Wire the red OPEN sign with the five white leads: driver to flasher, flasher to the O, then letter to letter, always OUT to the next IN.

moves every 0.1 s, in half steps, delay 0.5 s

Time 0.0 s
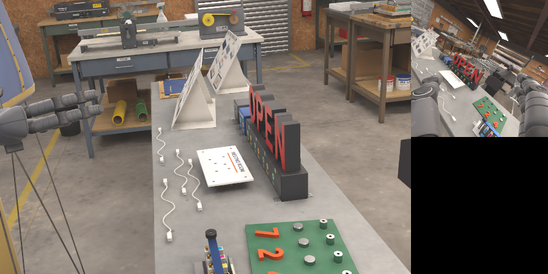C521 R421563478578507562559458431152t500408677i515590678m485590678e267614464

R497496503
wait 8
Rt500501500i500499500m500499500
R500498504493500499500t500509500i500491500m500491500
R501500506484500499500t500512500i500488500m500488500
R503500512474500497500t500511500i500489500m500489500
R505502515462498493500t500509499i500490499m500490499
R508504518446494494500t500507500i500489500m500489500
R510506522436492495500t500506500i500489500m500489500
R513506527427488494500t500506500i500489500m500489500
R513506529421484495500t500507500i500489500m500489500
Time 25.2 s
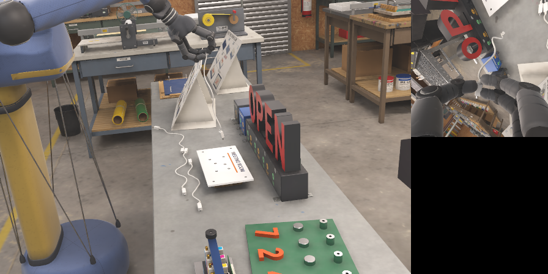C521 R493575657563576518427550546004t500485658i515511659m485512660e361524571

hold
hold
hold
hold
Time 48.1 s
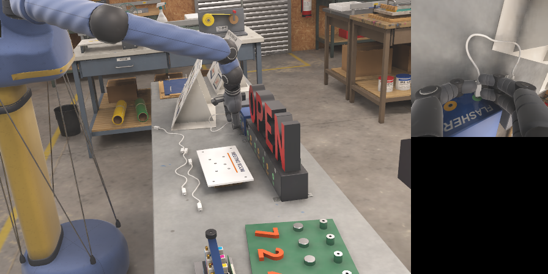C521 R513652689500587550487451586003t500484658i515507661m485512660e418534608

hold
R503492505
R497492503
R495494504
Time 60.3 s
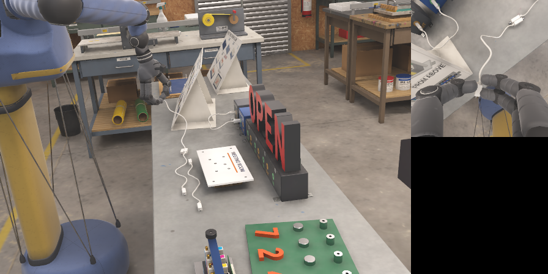C521 R441622686522597507438520424004t500485658i515511659m485512660e387515582

R518428452519532484500
R515432462523534487500
R513440472526538490500
R510448484531542495500
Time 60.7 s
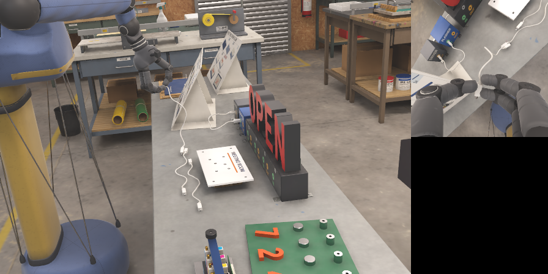C521 R449603668540591510432537437004t500485658i515511659m485512660e356515569

R506452495537544498500e456512496
R503458507540548501500e468512497
R502464514542552505500e481508498
R501472522546554509500
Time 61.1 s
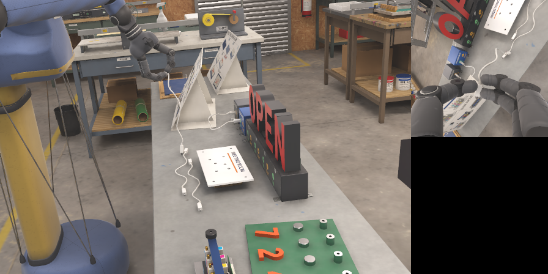C521 R453589659551585512425551459004t500485658i515511659m485512660e342516566

R501480526550558512500
R500488529553560515500
R500492533555560519500
R500496533551558520500
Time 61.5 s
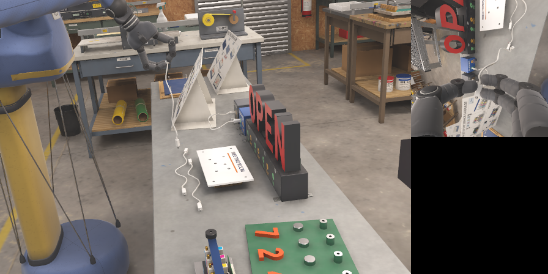C521 R455579657557581516418557502004t500485658i515511659m485512660e335518565

R501498530549556521500
R500498529545550521500
R498498525539544517500
R498498521534538515500
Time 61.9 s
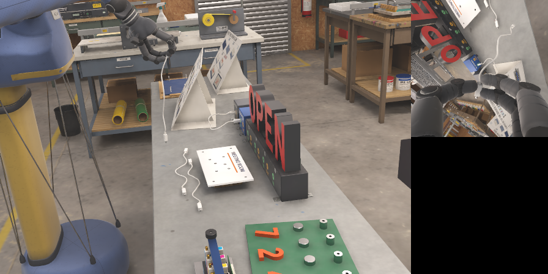C521 R456575663557579522429534562004t500485658i515511659m485512660e337517565

R498498519528532513500
R499498516523526511500
R500498513518520509500
R498496510512514508500
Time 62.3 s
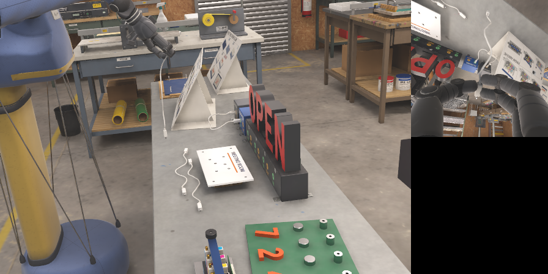C521 R457575669554579528459496591004t500485658i515511659m485512660e340516565

R497496508508508503500
R498498505503504501500
hold
R497496503500500500500
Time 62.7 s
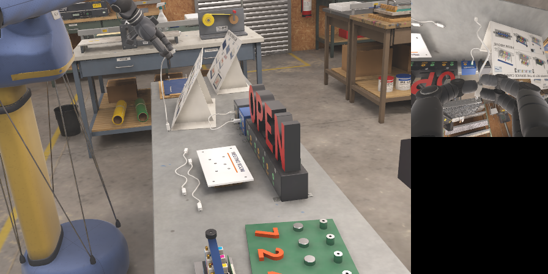C521 R457575672553579531481476595004t500485658i515511659m485512660e341516566

hold
hold
hold
hold
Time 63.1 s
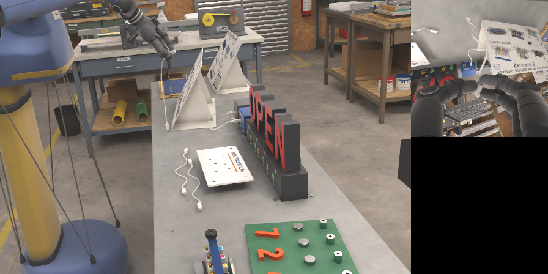C521 R457575673553579532489469594004t500485658i515511659m485512660e342516566

hold
hold
hold
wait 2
R495498504
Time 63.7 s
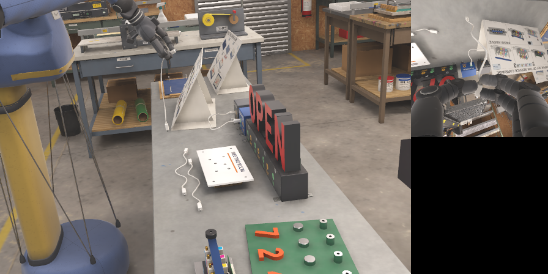C521 R457575674553579532489469594004t500485658i515511659m485512660e342516566

R495506504
R497516503
R501530502497500499500
R505546502493502499500
R512562503487502500500
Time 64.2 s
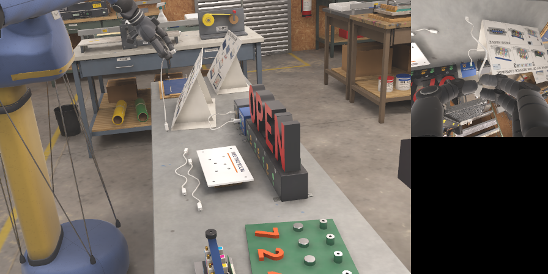C521 R457575674553579532489469594004t500485658i515511659m485512660e342516566

R521576503482502499500e552496511
R530588504475504498500e577492519
R537594503468504497500e600494531
R546594503470502501500e610498537
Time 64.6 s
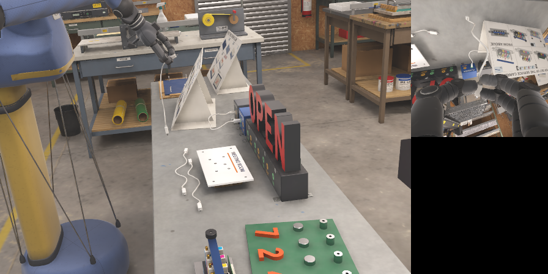C521 R457581674553579531489470595004t500485658i515511659m485512660e342517566

R553590500475500503500e604500538
R555590499484498508500
R557586495492496512500
R559584495504492518500
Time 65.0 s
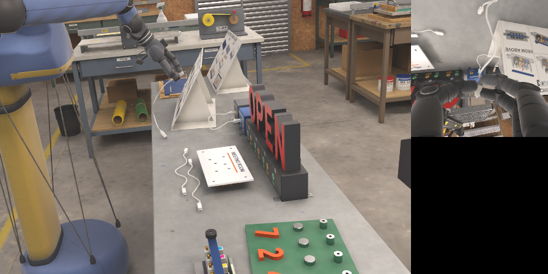C521 R465602674554583514491489599004t500485658i515511659m485512660e362515571

R563582493513490523500
R564572495520488524500
R564564499524488524500
R560554501527488525500
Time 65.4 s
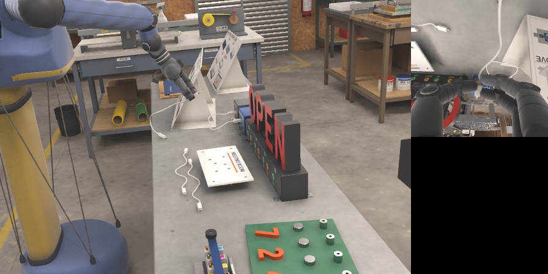C521 R476621673549587504490500600004t500485658i515511659m485512660e379516578

R557544504529486524500e554520537
R552532507528488522500e559518541
R545522508527490520500e555518543
R537514509523492516500e547520540
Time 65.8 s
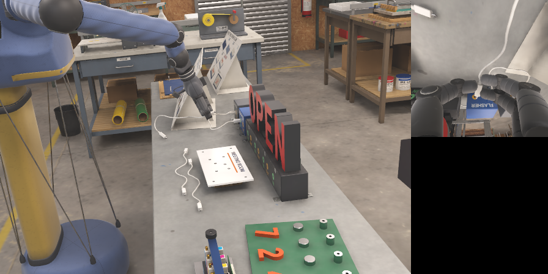C521 R490639672533593517483488598004t500485658i515511659m485512660e390520584

R528510507517494514500
R516506506513496509500
R511502506508498503500
R503498503503500501500
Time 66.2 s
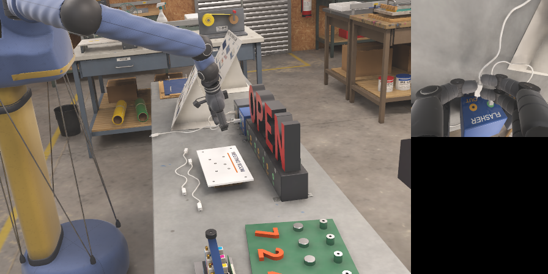C521 R502649674512592538479465591004t500485658i515511659m485512660e402524592

hold
hold
hold
R501498502t500516490i500489494m500485492
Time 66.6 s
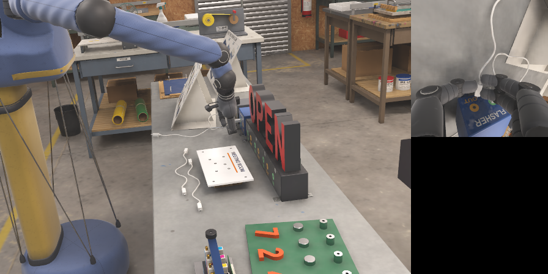C521 R508652675502586550479451585004t500485658i515511659m485512660e410528599

R505498502
R508498503500498500500i500488494
R510496502
R510496502498498501500
R508496503t500515491i500490495m500486493
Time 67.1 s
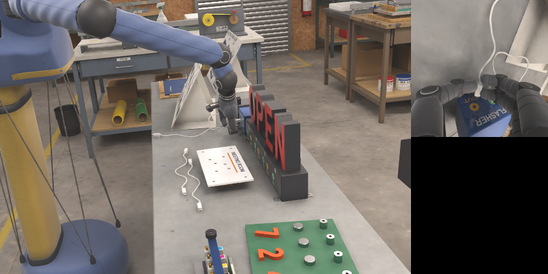C521 R508652675501586551479451584004t500485658i515511659m485512660e411528600

R508496503t500512493i500492496m500488494
R507496501499498498500
R508496503
R508496503500500500500
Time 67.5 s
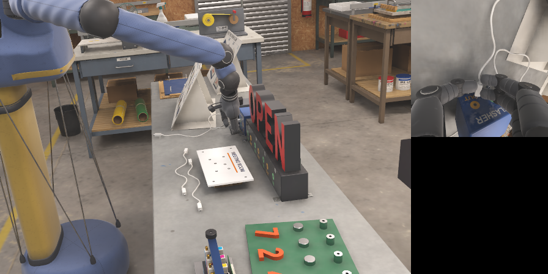C521 R510652675501586551478451584004t500485658i515511659m485512661e413528601

R505496502
R505496502t500513492
R507496501t500515491i500490495m500486493
R509496500t500516490i500489494m500485492
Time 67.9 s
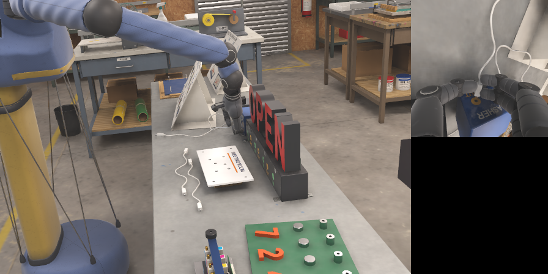C521 R512652675500587550477451584004t500485659i515510659m485512661e415528604

R510496502t500517489m500484491
R512496503i500488494
R512496503
R515494504
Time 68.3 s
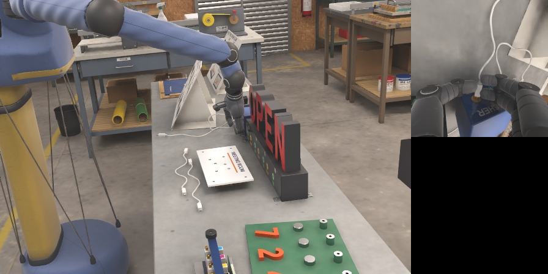C521 R514652676500586550477451584004t500485659i515511659m485512661e416528605

R512496503
R512496503
hold
R512496503
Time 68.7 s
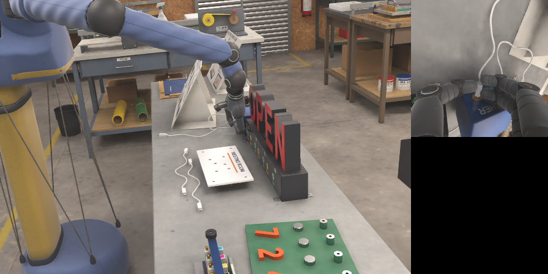C521 R515652676500586550477451584004t500485659i515510659m485512661e417529606

hold
hold
R505496502
R499496503
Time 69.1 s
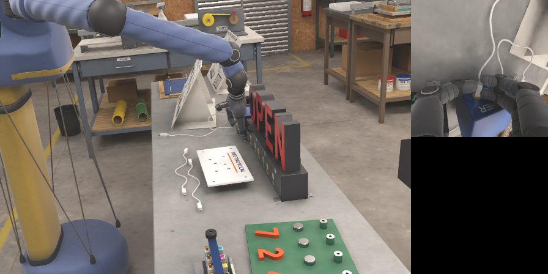C521 R516652676500586550477451584004t500485659i515510659m485512661e418529607

R496496502
R495496503
R495496503
R495496503
hold
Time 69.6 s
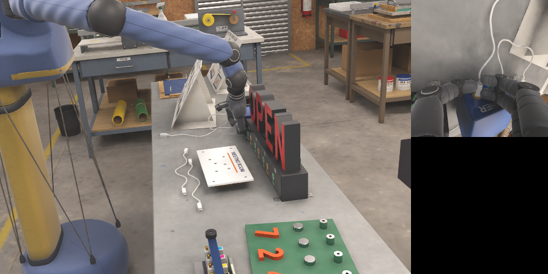C521 R515652676500587550477451584004t500485659i515510659m485512661e417529606

hold
Rt500515490i500490494m500486492
Rt500506496i500499498m500496496
Rt500495499i500509501m500507499
Rt500491500i500512501m500510499
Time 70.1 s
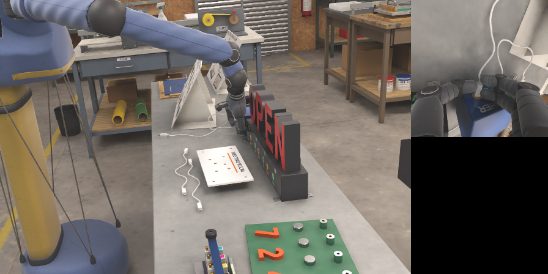C521 R515652676500587550477451584004t500485659i515510659m485512661e417529606

Rt500490501i500513502m500511500
Rt500493501i500507501m500507501
Rt500498500i500502500m500502500
hold
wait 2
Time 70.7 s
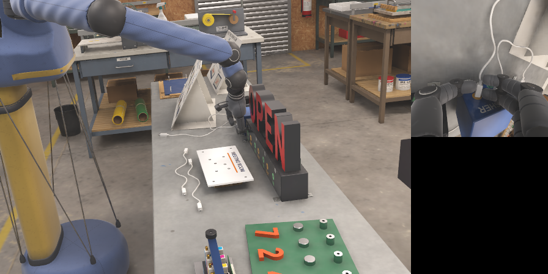C521 R515652676500587550477451584017t500479658i515519660m485519660e417529605

R496494502
R496492500
R492488497497500497500
R485480496495498494500
R476472496490496487500
R468462497482494480500
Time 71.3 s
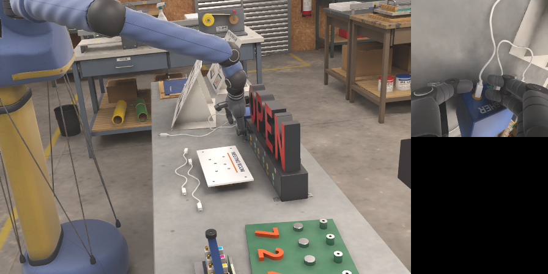C521 R515652676500586550477451584025t500476659i515523660m485523660e417529605

R457452498474490472500e456460458
R448448498465484468500
R439446497459478464500
R436446499454470462500
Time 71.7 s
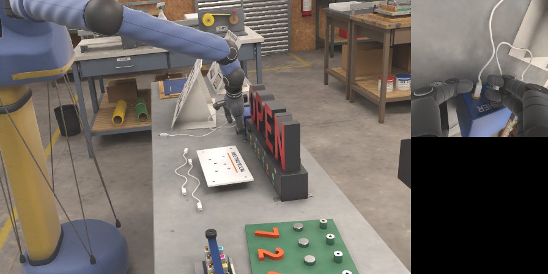C521 R513650674503588548475455585025t500476659i515523660m485523660e412526601

R435446502449462466500
R435450502447456472500
R434454504448448478500
R429458509449444486500e498472501
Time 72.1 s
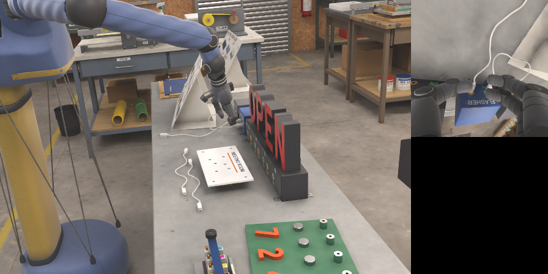C521 R504640673520594528459482589025t500476659i515523660m485523660e401517591

R424466511453440493500
R421472515456436500500
R415482517460432508500
R412492519464430512500
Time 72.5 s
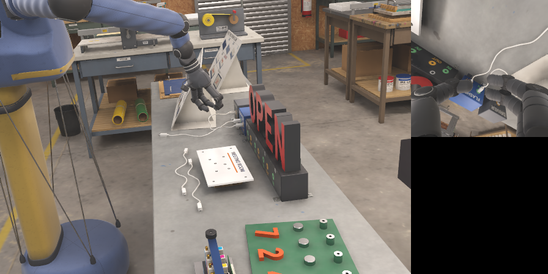C521 R490629672540592503434527571025t500476659i515523660m485523660e395512587

R413504521468428517500e488494492
R415516522472430524500
R422528523476430529500
R431540523479430532500
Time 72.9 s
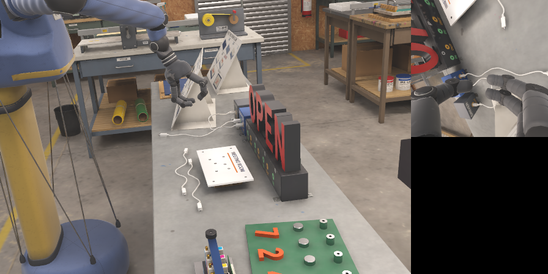C521 R473622674547588493414547520025t500476659i515523660m485523660e393508586

R442548522485432534500e518510511
R452556525491434537500e528506518
R458560524493438538500
R466558522496442535500
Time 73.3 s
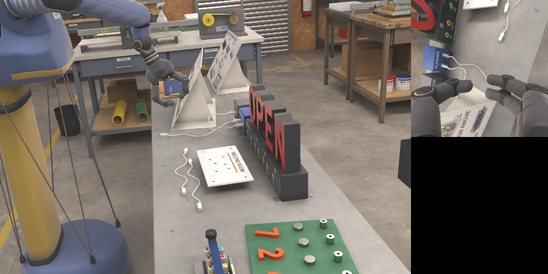C521 R454624678538592495414534462025t500476659i515523660m485523660e392507586

R472548520501450530500
R476538515505460524500
R482528513504470518500
R486518509503482512500e514502511
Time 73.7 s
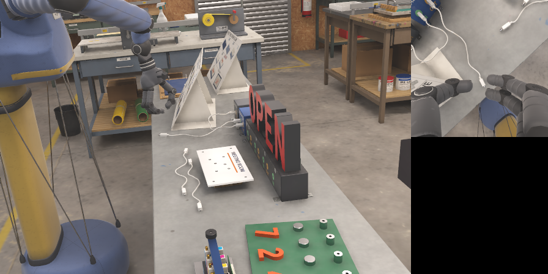C521 R443634682519598499436512424025t500476659i515523660m485523660e397508589

R492508506503490505500e503502503
Re497506497
hold
hold
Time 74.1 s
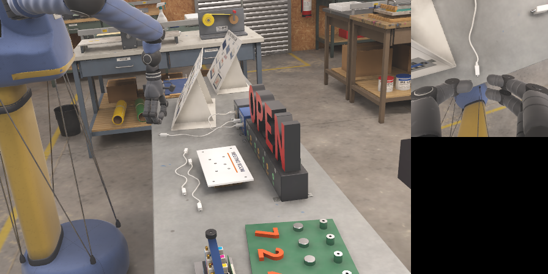C521 R436646686495600501471500404025t500476659i515523660m485523660e407512596

hold
hold
R503502501
R506510499
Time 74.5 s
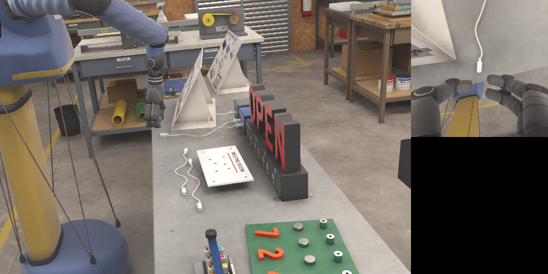C521 R434648687491600502478500402025t500476659i515523660m485523660e408512597

R514522498
R522532496e502542499
R525536497
R520536495
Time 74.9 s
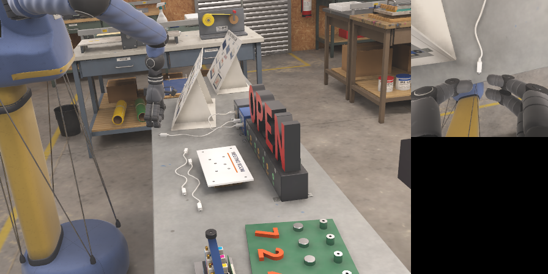C521 R435648687491600502478500402025t500476659i515523660m485523660e408512597

R514528498
R507520501
R501512502
R499504503
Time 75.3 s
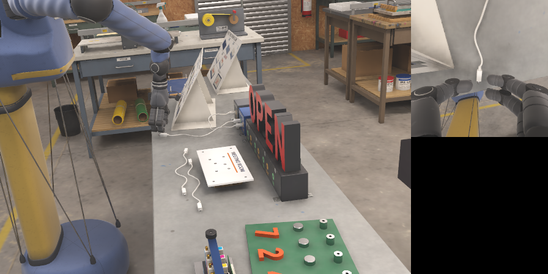C521 R439655686491600502478500402025t500476659i515523660m485523660e409516598

hold
Ri500500502
hold
hold
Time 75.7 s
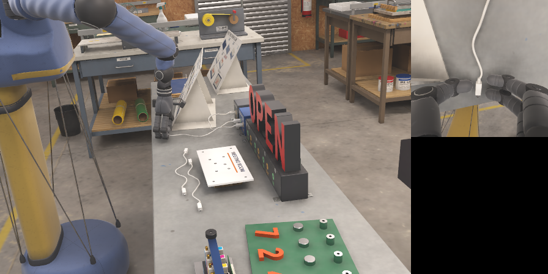C521 R442661685491600502478500402024t500476658i515522659m485523660e411521599

Rt500505501i500497502m500495500
hold
R498500501i500497501
R496498502t500503500i500496501m500495500
Rt500503500i500496501m500495500
Rt500503500m500495500
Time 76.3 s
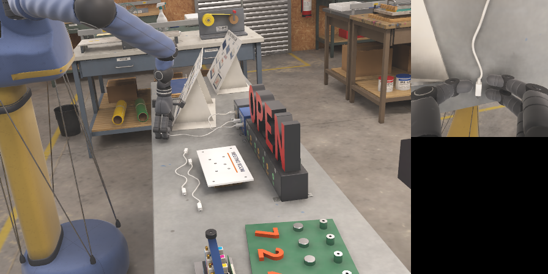C521 R442661685492600502478500402024t500476658i515522659m485523660e411521599

Rt500503500i500496501m500495500
Rt500499500i500496501m500499500
Ri500496501m500501500
Ri500496501
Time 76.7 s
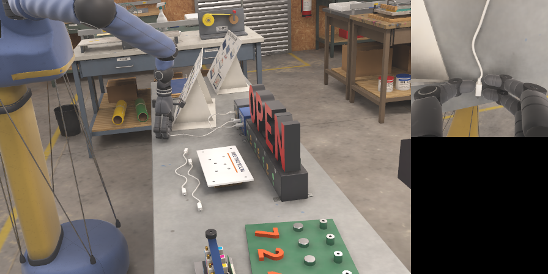C521 R442661685492600502478500402012t500482659i515517659m485516660e411521599

Ri500496501
Ri500496501
Ri500496501
Ri500496501
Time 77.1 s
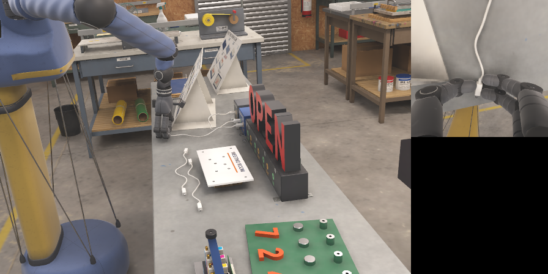C521 R442661685492600502478500402009t500483659i515514659m485513660e411521599

Ri500496501
Ri500495501
Rt500502499i500500501
R499498503t500507497i500497498m500495498
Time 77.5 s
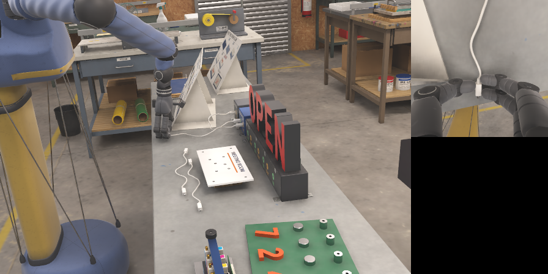C521 R442661685492600502478500402009t500481659i515510660m485515660e411521599

Rt500513494i500493495m500490495
Rt500515491i500489493m500487493
Rt500514492
Rt500514492
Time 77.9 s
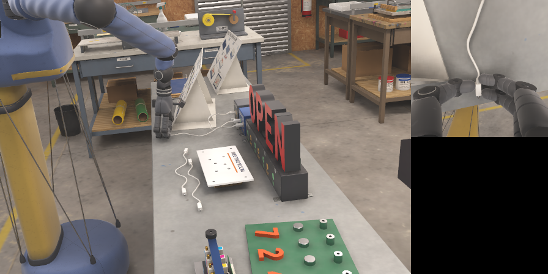C521 R442661685492600502478500402008t500481659i515507660m485515661e410521599

hold
hold
hold
hold
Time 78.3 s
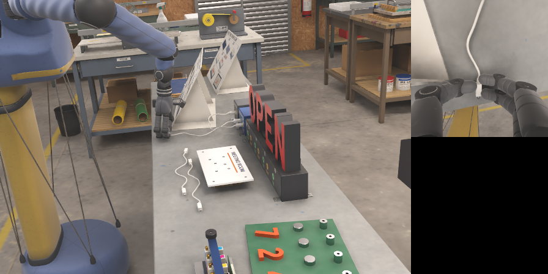C521 R442661685492600502478500402004t500484658i515507660m485514660e411521599

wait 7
R496496502
R498492501
R501486502
R502480499
R507472492498506496500
R513464485497514495500
R519458478497526488500
R524456471495536485500
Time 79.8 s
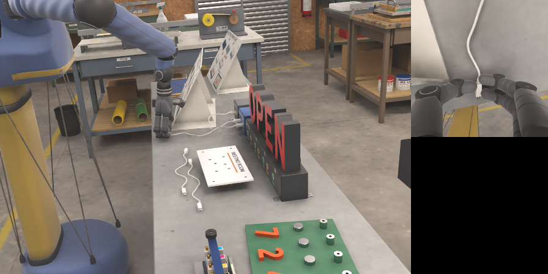C521 R442660685492600502478500402004t500484658i515507660m485514660e410520599

R529454462497548479500
R533454458498558472500e447488461
R535456453501564469500
R537458452505568467500
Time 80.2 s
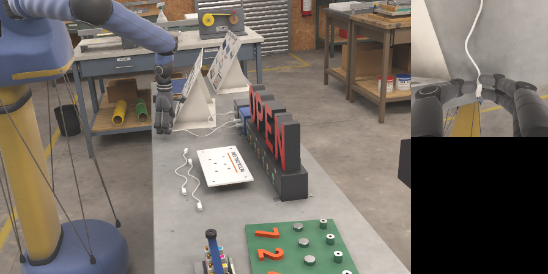C521 R445654683495600502470500404004t500484658i515507660m485514660e406517595

R542462452510570469500
R550470455515568471500
R557482461523568478500e452506474
R565492465530568484500e464508479
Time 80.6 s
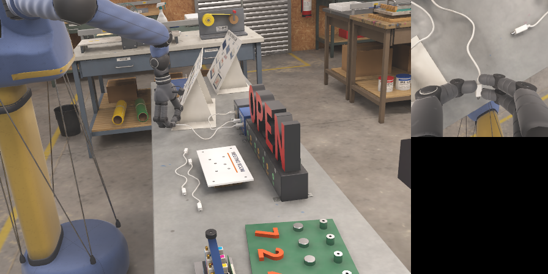C521 R453644674513599499436507423004t500484658i515507660m485514660e394515587

R575506472536568492500e482512489
R584516477542566500500e497512499
R593522481546566509500
R592530484549566515500
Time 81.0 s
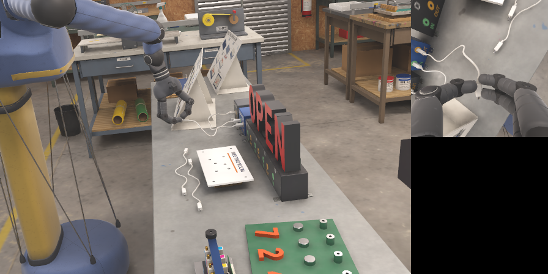C521 R464637663532595496410529468004t500484658i515507660m485514660e383516580

R586530486548564522500
R577528484546562527500
R565526488544562533500
R552524489541558536500e556526536
